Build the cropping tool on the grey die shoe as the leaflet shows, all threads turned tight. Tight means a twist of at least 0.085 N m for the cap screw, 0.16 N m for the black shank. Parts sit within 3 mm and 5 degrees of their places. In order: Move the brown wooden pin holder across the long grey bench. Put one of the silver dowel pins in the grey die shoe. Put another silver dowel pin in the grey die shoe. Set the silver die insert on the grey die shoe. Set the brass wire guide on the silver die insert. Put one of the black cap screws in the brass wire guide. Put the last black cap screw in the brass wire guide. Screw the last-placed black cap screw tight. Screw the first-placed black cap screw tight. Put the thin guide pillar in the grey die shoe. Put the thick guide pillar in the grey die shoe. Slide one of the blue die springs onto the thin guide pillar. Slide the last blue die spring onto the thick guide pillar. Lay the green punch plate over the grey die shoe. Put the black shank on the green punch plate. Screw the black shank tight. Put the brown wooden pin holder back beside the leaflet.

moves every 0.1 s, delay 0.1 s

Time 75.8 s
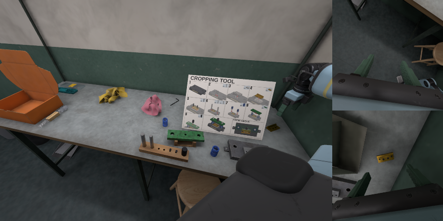C539 R658607372508600505594490532091e629545297 L381603265495589546600500509068e372566165 E468539

R495540502504501506500
R496534501503501505500
R497526500502501504500
R499515500
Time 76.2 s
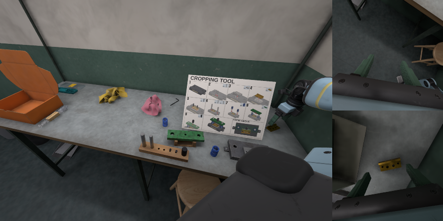C539 R656624373499600510595498531091e627550299 L381603265495589546600500509068e372566165 E468539

R499505500501500501500
hold
hold
hold
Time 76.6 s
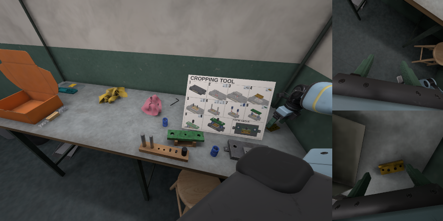C539 R656628373497599511595499530091e627551300 L381603265495589546600500509068e372566165 E468539

hold
R500501500
hold
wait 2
R502506501
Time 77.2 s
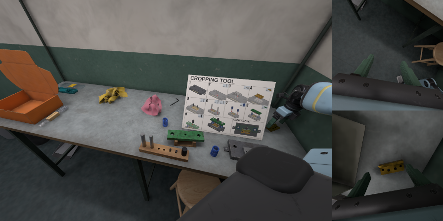C539 R656628373497599511595499530091e627551300 L381603265495589546600500509068e372566165 E468539

R504512502
R503515502500499500500
R501515501
R500511500
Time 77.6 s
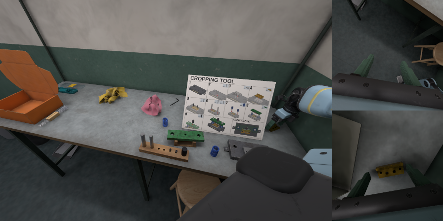C539 R657633374497599511595499531091e625555302 L381603265495589546600500509068e372566165 E468539

R500506500
hold
hold
R500500500500500500460
R500500500500500500460
